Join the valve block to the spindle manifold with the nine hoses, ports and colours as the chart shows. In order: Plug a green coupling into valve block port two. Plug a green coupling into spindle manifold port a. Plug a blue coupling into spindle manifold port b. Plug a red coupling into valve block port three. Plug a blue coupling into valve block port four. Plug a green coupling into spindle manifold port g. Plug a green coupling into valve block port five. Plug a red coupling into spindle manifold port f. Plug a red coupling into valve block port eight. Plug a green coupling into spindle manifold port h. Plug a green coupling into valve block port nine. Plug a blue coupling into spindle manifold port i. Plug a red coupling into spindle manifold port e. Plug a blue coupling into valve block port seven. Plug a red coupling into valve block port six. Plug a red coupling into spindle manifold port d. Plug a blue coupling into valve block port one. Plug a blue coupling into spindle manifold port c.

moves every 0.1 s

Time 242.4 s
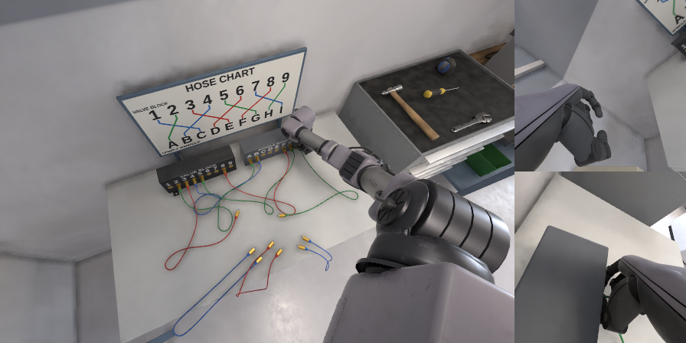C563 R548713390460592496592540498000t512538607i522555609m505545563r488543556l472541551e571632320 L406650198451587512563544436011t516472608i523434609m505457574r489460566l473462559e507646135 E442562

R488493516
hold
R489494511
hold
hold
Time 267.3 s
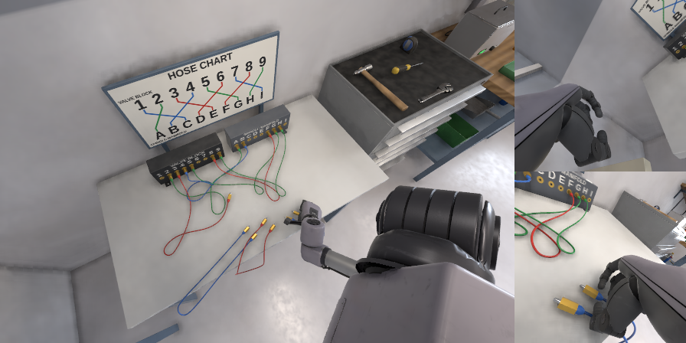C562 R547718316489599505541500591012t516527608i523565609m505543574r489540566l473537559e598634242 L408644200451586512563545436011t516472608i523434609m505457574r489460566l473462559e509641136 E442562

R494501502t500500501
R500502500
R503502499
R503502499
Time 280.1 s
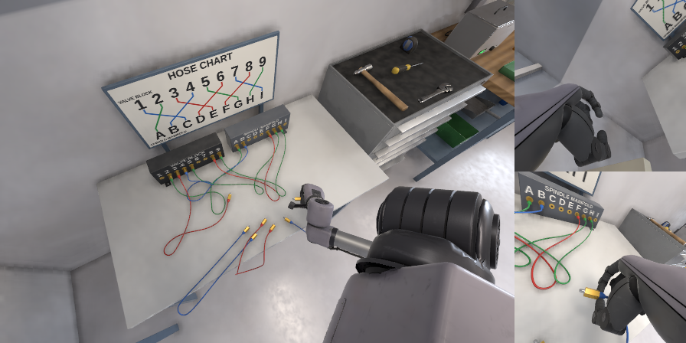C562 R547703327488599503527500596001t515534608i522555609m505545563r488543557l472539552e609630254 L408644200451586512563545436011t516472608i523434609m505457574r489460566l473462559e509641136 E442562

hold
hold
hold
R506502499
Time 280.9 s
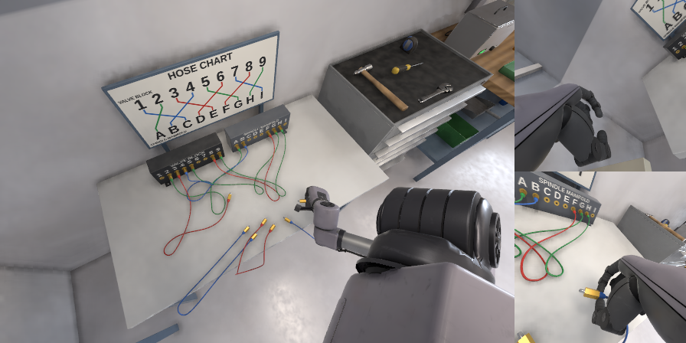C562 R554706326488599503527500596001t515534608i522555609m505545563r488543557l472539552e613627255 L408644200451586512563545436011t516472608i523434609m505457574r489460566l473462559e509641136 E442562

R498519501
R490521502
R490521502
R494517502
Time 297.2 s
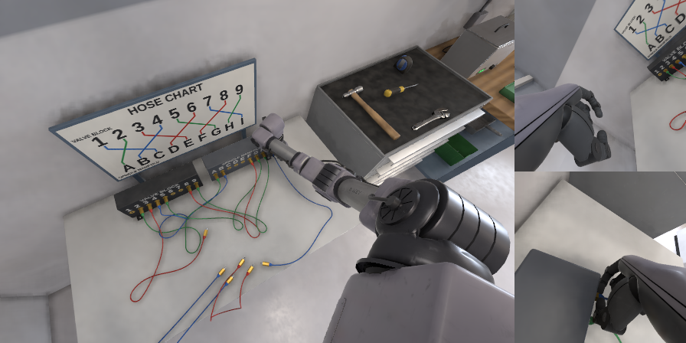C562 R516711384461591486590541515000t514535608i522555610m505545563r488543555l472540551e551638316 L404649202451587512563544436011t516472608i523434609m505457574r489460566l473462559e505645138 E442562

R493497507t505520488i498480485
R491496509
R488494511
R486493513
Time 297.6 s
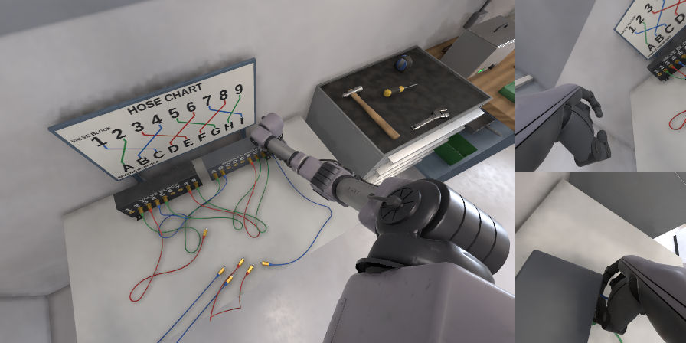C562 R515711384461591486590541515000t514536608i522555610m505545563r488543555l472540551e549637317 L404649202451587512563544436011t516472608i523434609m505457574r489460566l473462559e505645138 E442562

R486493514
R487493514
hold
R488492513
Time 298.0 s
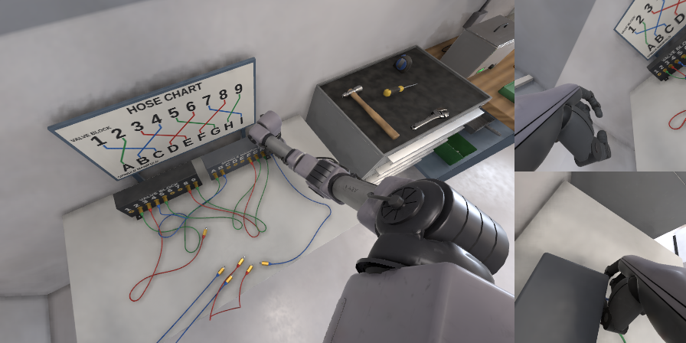C562 R519711384461591486590541514000t511537608i522556611m505545563r488543555l472540551e550636316 L408649200452587512563544436011t516472608i523434609m505457574r489460566l473462559e509645136 E442562

hold
hold
hold
R490494508t508518489
R492495506
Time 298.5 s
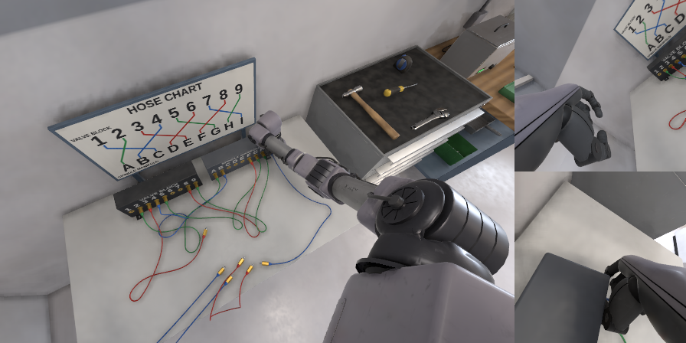C562 R519711384461591486590541514000t510538608i522556611m505545563r488543555l472540551e551636316 L408649200452587512563544436011t516472608i523434609m505457574r489460566l473462559e509645136 E442562

R495497502
R498500498
R500501495
R501502494
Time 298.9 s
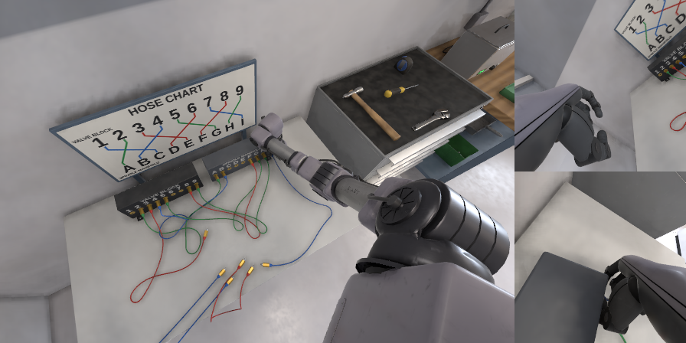C562 R515711385460591487590542515000t512537608i522556611m505545563r488543555l472540551e550638317 L404649202451586512563545436011t516472608i523434609m505457574r489460566l473462559e505645138 E442562

R501502494
R501502495
hold
hold
R500502497t503510494i499489493
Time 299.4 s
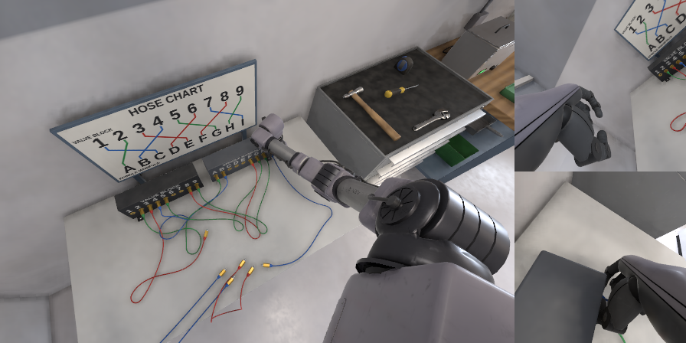C562 R515712385460591487590542516000t513536609i522555611m505545563r488543555l472540551e551638316 L404649202451586512563545436011t516472608i523434609m505457574r489460566l473462559e505645138 E442562

R500502498t500501500i500499500
R500501498t500499500i500501500
hold
R499501499t500499500i500501500
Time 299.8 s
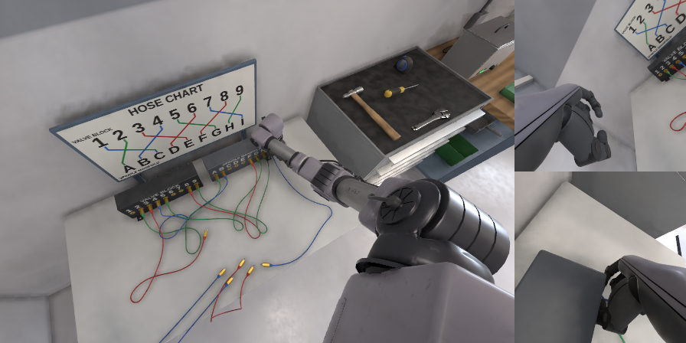C562 R515712385460591486590542516001t512535609i522557611m505545563r488543555l472540551e550638316 L404649202451586512563545436011t516472608i523434609m505457574r489460566l473462559e505645138 E442562

Rt500498500i500501500
Rt500494500i500506500r500500501
R500500500t502494500i501507499m500499505r500498505l500498504
Rt502497500m500499506r500497506l501497505
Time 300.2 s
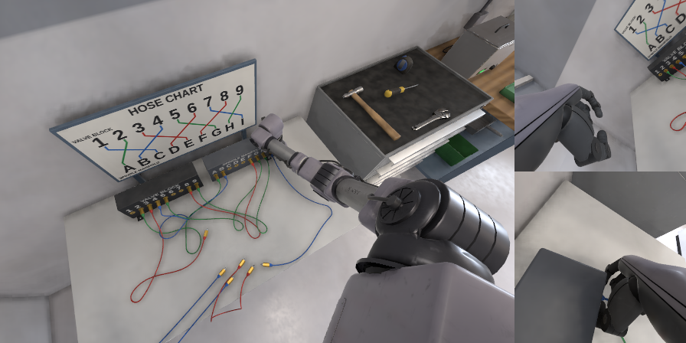C562 R514712384460591486590542516006t513532609i522560611m505545563r488543556l472540551e550638316 L404649202451586512563545436011t516472608i523434609m505457574r489460566l473462559e505645138 E442562

R501498500t502501500i500501499m500500506r500498508l501498506
R502496500i500498500m500500506l500499505
R504492499t501501500m500499505r500500504
R507487496m500499504r500500502
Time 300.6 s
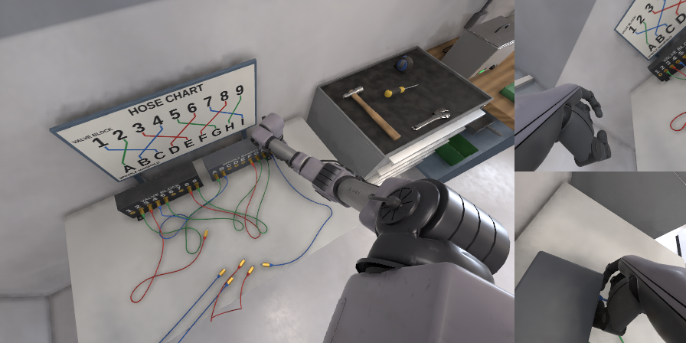C562 R515710384460591487590542516007t515531609i522562610m505544572r489540565l473537559e552638316 L404649202451586512563545436011t516472608i523434609m505457574r489460566l473462559e505645138 E442562

R509480490500499500500t501496500i501504500
R510474484502496499500m500500501r500500501
R505471479505490499500
R498471477508482498500
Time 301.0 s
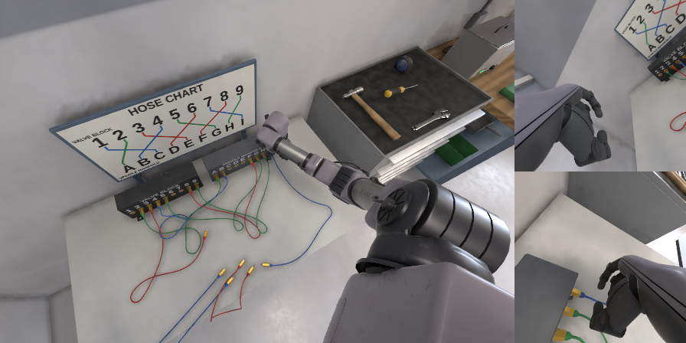C562 R519702380462591488589540520011t516528609i523565610m505544574r489540566l473537559e565638314 L404649202451586512563545436011t516472608i523434609m505457574r489460566l473462559e505645138 E442562

R490472475511475496500
R485475477513470495500
R482475477515466495500
R482475477516465495500
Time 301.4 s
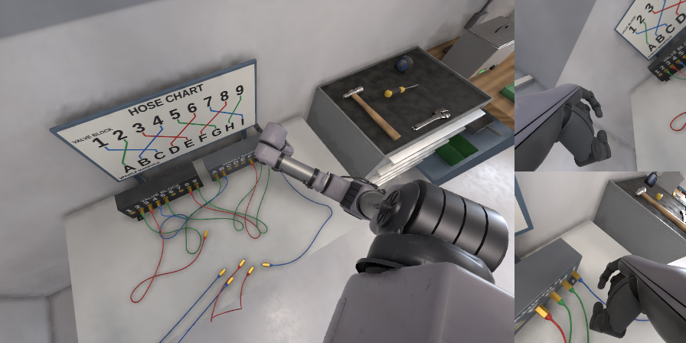C562 R515690370471595491577529557012t516527609i523566610m505544574r489540566l473537559e571643303 L404649202451586512563545436011t516472608i523434609m505457574r489460566l473462559e505645138 E442562

R482476477516467496500
R481476477516466496500
R482477478516466495500
R483477478517467495500
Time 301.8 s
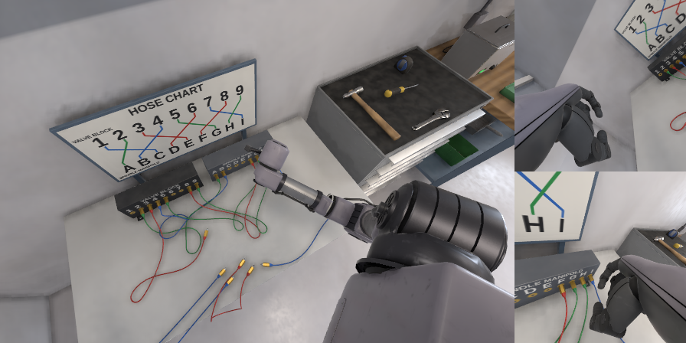C562 R507679360481598503536505593012t516527609i523566610m505544574r489540566l473537559e572648288 L404649202451586512563544436011t516472608i523434609m505457574r489460566l473462559e505645138 E442562

R483476478517466496500
R483476477517466496500
R483476477517465495500
R483477477516466495500
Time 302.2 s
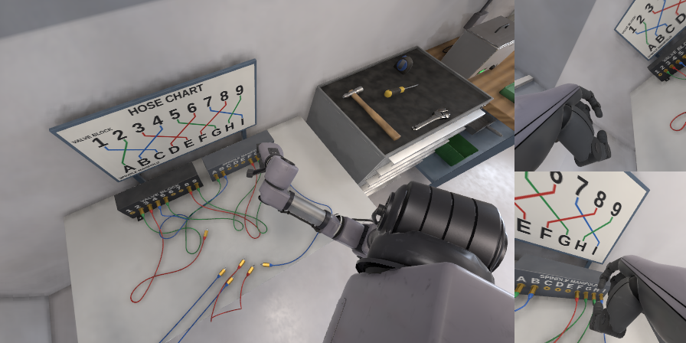C562 R501670353483597516495483598012t516527609i523566610m505544574r489540566l473537559e576650274 L404649202451586512563544436011t516472608i523434609m505457574r489460566l473462559e505645138 E442562

R483476477516466495500
R483476478516466496500
R484476478516466496500
R484476478517466496500
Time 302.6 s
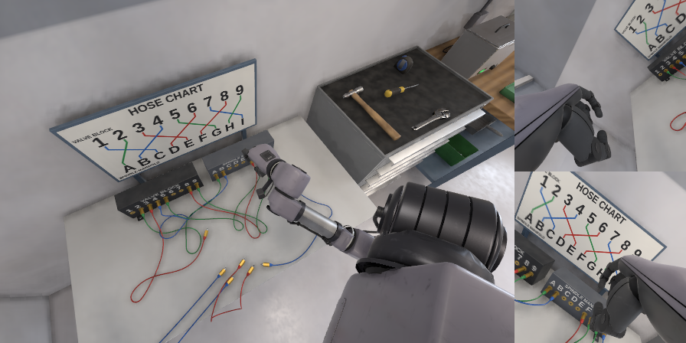C562 R494660344480594529449465579012t516527609i523566610m505544574r489540566l473537559e581648267 L404649202451586512563545436011t516472608i523434609m505457574r489460566l473462559e505645138 E442562

R485478479516467496500
R486480481514470496500
R489483485511475497500
R491488490508483498500
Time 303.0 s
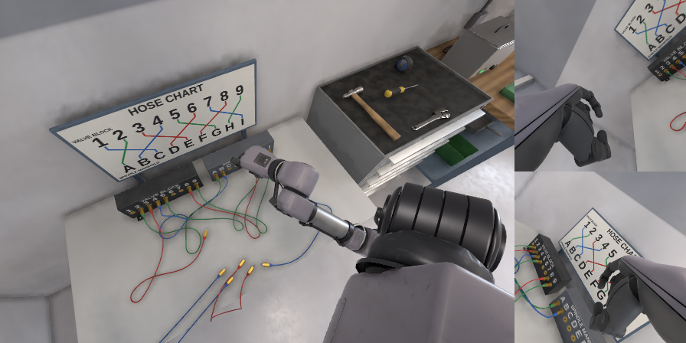C562 R488650336470588538419456538012t516527609i523566610m505544574r489540566l473537559e587646269 L404649202451586512563545436011t516472608i523434609m505457574r489460566l473462559e505645138 E442562

R495494494504490499500
hold
hold
hold
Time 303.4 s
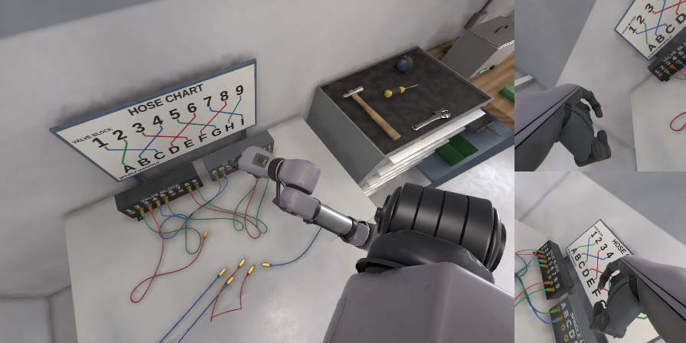C562 R486649334468586538415455529012t516527609i523566610m505544574r489540566l473537559e588645271 L404649202451586512563545436011t516472608i523434609m505457574r489460566l473462559e505645138 E442562

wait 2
E501500
E512500
E532500
E559500
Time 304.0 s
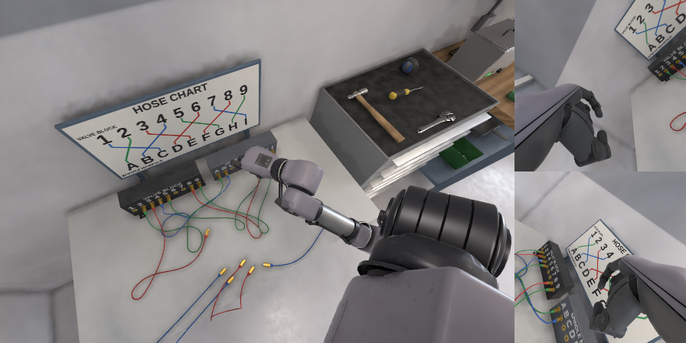C562 R488649334468587539416455531012t516527609i523566610m505544574r489540566l473537559e589645270 L403649204452586513562545435011t516472608i523434609m505457574r489460566l473462559e503645138 E444562

E588500
E615500
E638500
E656500
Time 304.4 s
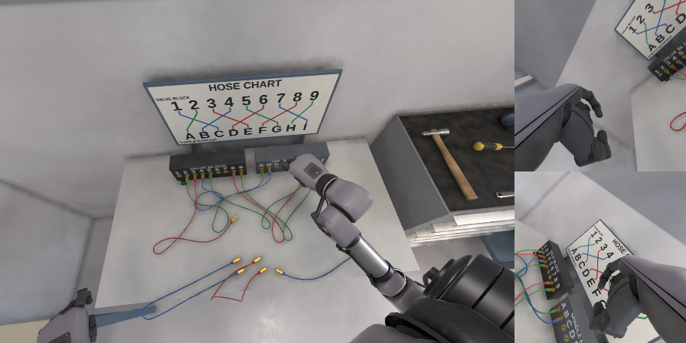C562 R529651329484587548432455558012t516527609i523566610m505544574r489540566l473537559e600647233 L404651237459586529535545418011t516472608i523434609m505457574r489460566l473462559e474647140 E468562

E669500
E677500
E678500
E673500
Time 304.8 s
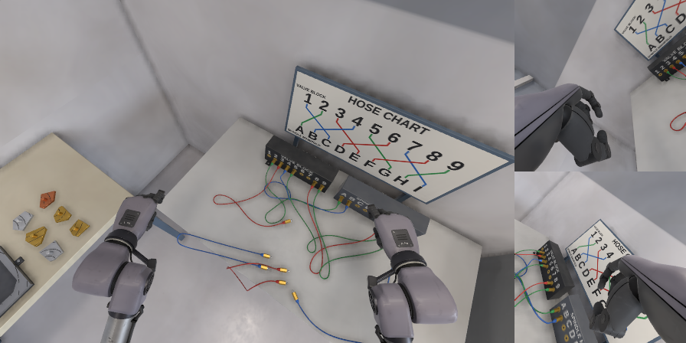C562 R581651288520587546488455589012t516527609i523566610m505544574r489540566l473537559e571647169 L426651302489586549471545415011t516472608i523434609m505457574r489460566l473462559e415647183 E504562

E661500
E645500
E623500
E597500
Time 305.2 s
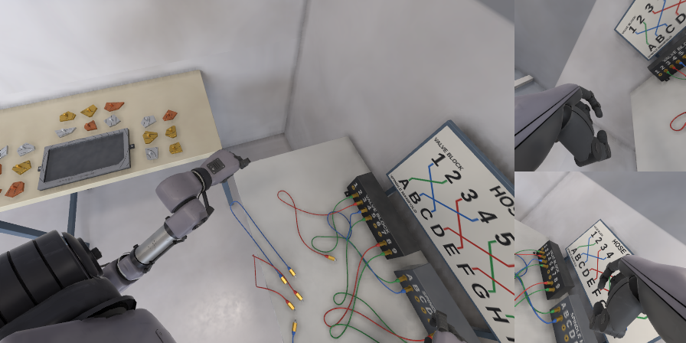C562 R597653228544587525544455578012t516527609i523566610m505544574r489540566l473537559e516649140 L482653334521586546426545450011t516472608i523434609m505457574r489460566l473462559e401649246 E546562

E567500
hold
hold
hold
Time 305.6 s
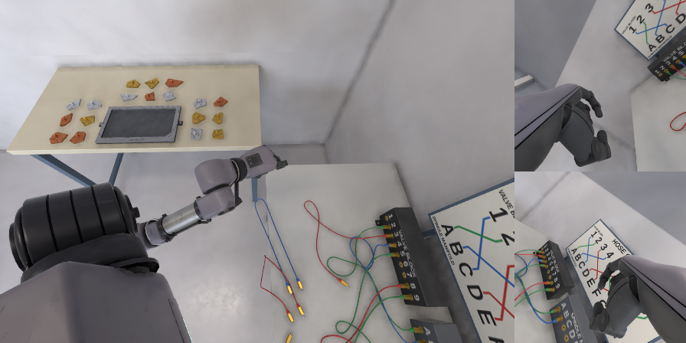C562 R590651199549587512564455563012t516527609i523566610m505544574r489540566l473537559e488647135 L508651331533586538415545472011t516472608i523434609m505457574r489460566l473462559e406647269 E559562

hold
hold
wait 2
B500500497
B498495487
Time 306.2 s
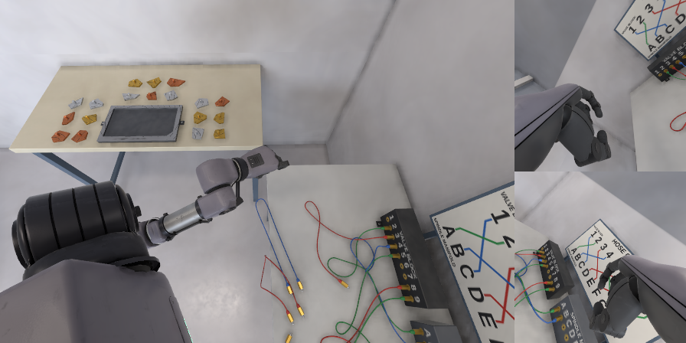C562 R590651197549587511564455562012t516527609i523566610m505544574r489540566l473537559e487647135 L510651331533586538415545473011t516472608i523434609m505457574r489460566l473462559e406647270 E559562

B495488470
B492481453
B489477440
B488474433
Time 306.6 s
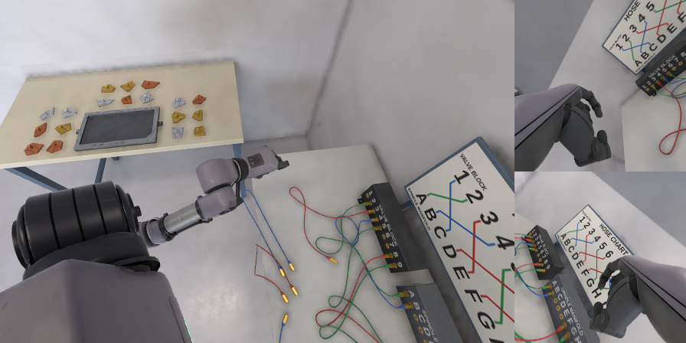C563 R593653197549586511564455562012t516527609i523566610m505544574r489540566l473537559e491649135 L514653330533586538415545473011t516472608i523434609m505457574r489460566l473462559e410649270 E559562

B487473429
B489475435
R500500501 B491478445
B494483458
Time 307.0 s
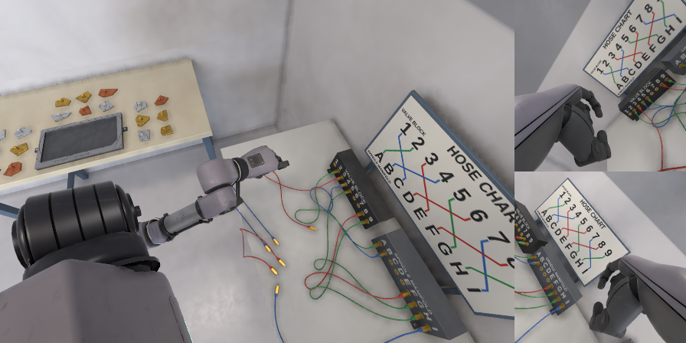C562 R589648197549587511565455561012t516527609i523566610m505544574r489540566l473537559e487645137 L511648332533587537414544474011t516472608i523434609m505457574r489460566l473462559e406645272 E559562

B496490475
B498496487
B500494485
B500487469
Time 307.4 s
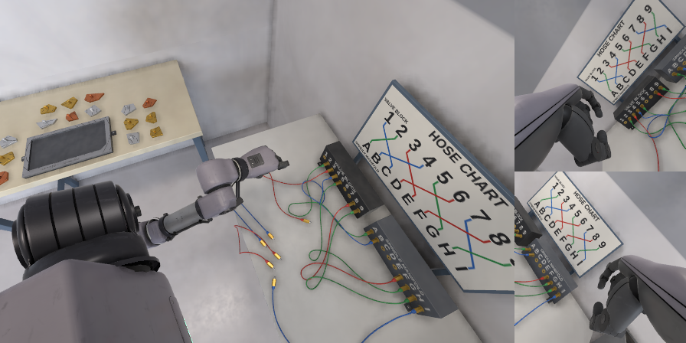C562 R592650200549587512565455562012t516527609i523566610m505544574r489540566l473537559e490647138 L513650334533586538414544473011t516472608i523434609m505457574r489460566l473462559e410647273 E559562

B499479451
B498474438
B498471433
B498471430
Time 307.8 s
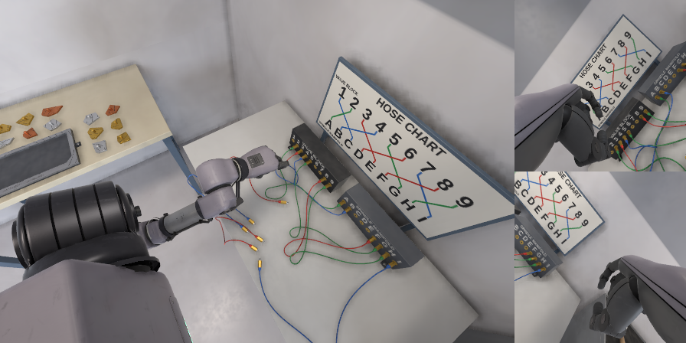C562 R594649195549587511566455561012t516527609i523566610m505544574r489540566l473537559e491645137 L517649330534586537414544475011t516472608i523434609m505457574r489460566l473462559e410645271 E559562

B498473436
B499478447
B499485464
B500493482
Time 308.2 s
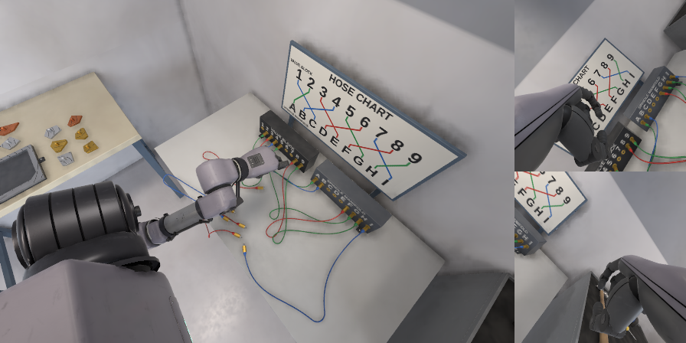C562 R592645199549586511565455561012t516527609i523566610m505544574r489540566l473537559e490641139 L514645333534586537414544474011t516472608i523434609m505457574r489460566l473462559e410642274 E559562

B501496489
B503492480
B505485462
B507478445
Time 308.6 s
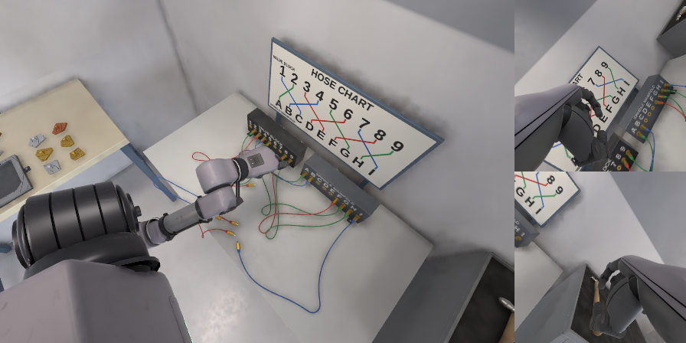C562 R591651196549587510566455561012t516527609i523566610m505544574r489540566l473537559e488647138 L515651331534586537414545475011t516472608i523434609m505457574r489460566l473462559e408647273 E559562

B508474435
B508471429
B507472431
B507475437
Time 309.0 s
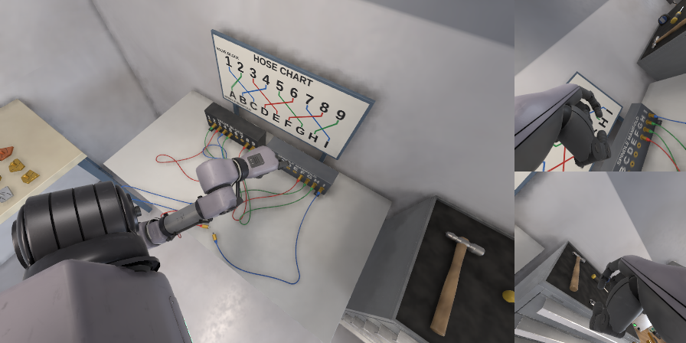C562 R595649196549587511565455561012t516527609i523566610m505544574r489540566l473537559e492646137 L517649331534586537414544475011t516472608i523434609m505457574r489460566l473462559e411646271 E559562

B506480448
B505486464
B502493483
hold
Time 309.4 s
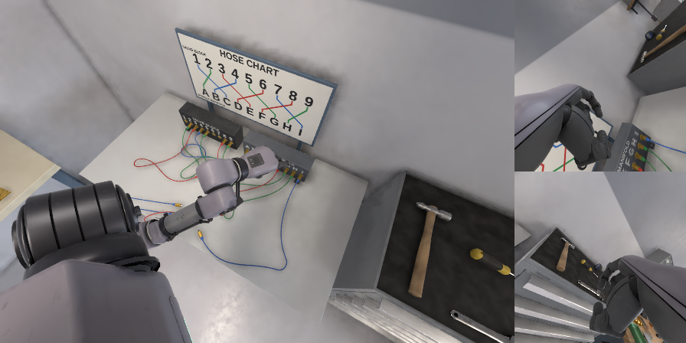C562 R592649198549586512564455562012t516527609i523566610m505544574r489540566l473537559e490645136 L512649331533586538415544473011t516472608i523434609m505457574r489460566l473462559e409645271 E559562

hold
hold
hold
hold
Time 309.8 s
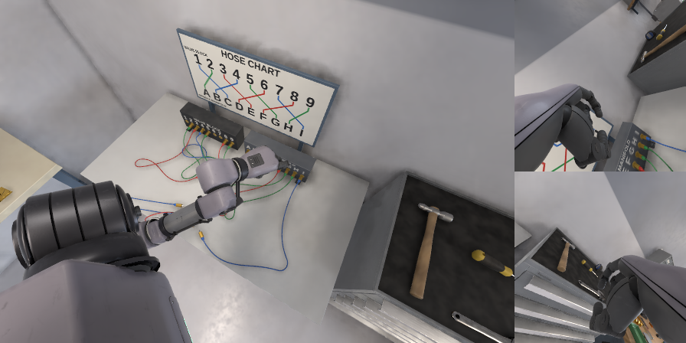C562 R592649198549587511564455562012t516527609i523566610m505544574r489540566l473537559e490645136 L512649332533586538415545473011t516472608i523434609m505457574r489460566l473462559e409645271 E559562

hold
L495503501499497500500
L490508502497494499500
L481514504495489499500
L473519506494485498500
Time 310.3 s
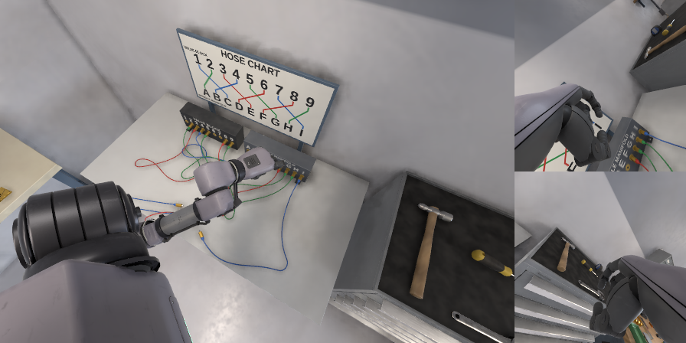C562 R592649198549587511564455562012t516527609i523566610m505544574r489540566l473537559e490645136 L508652332531588537418544464011t516472608i523434609m505457574r489460566l473462559e405643270 E559562

L464525508492480498500
L458530509491477498500
L456530511491476498500
L457529511491476497500
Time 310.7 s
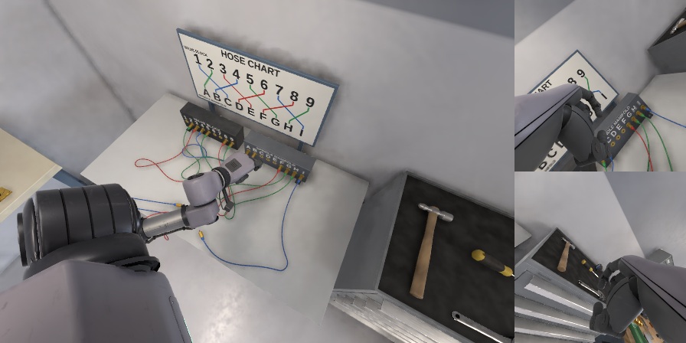C562 R592649198549587511564455562012t516527609i523566610m505544574r489540566l473537559e490645136 L492663336523591534434540436011t516472608i523434609m505457574r489460566l473462559e391634271 E559562

L455530512490476497500
L453531512490475497500
L451531514490475498500
L451531514490475498500
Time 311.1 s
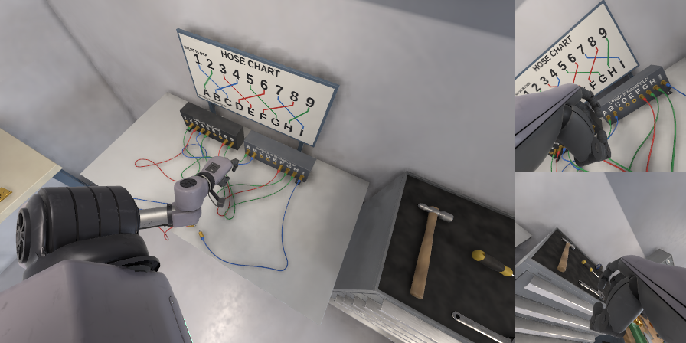C562 R592649198549587511564455562012t516527609i523566610m505544574r489540566l473537559e490645136 L472676341516595527462531413011t516472608i523434609m505457574r489460566l473462559e380622278 E559562

L454528514490477498500
L455527514491478498500
L456527514491478498500
L455527514491478498500
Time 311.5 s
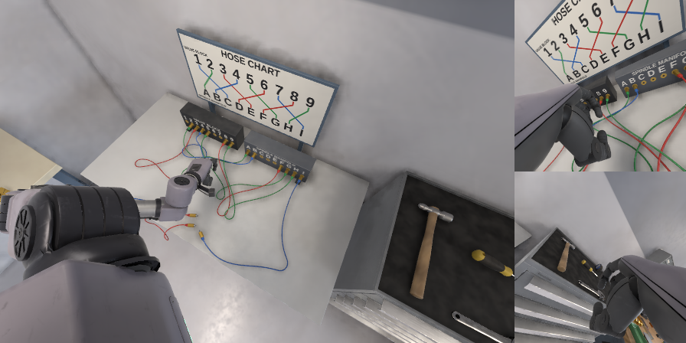C562 R592649198549587511564455562012t516527609i523566610m505544574r489540566l473537559e490645136 L453688346512598518492519402011t516472608i523434609m505457574r489460566l473462559e375613287 E559562

L453528515491477498500
L454528516491478498500
L459526515492480498500
L463524514492482499500
